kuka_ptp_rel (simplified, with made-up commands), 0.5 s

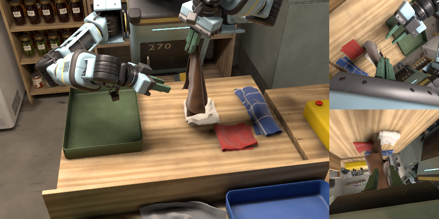R joints 107 38 -59 89 129 -82 -57, 503 -88 214, -29 79 -54, -94 -35 0, 31. L joints 141 6 -70 60 113 -111 -162, 507 -7 343, -14 -22 -96, -73 -64 25, 2. Torso joints 368. Base. Camera 1396 -199 832, -78 10 -62, 14 99 -1

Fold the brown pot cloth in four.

R: PTP_REL {A1 -1.22, A2 -6.64, A3 -0.18, A4 -3.93, A5 1.04, A6 -3.09, A7 -4.27}
R: GRIP(23.6)
L: PTP_REL {A1 0.03, A2 -0.03, A3 0.00, A4 0.03, A5 0.02, A6 0.01, A7 0.06}
L: GRIP(0.1)
